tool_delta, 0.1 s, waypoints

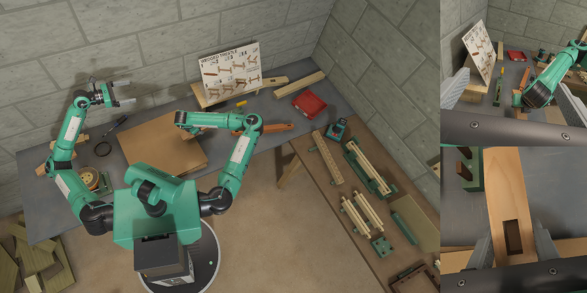R -52 1379 850, 42 87 25, 51 -1 -86, 44. L -367 1026 828, 91 15 38, 40 -7 -92, 110. Base. Camera 1527, 4 88 47, 100 -5 0

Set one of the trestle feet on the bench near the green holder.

R516519516517501472490 L455492456500500500500 B500500500
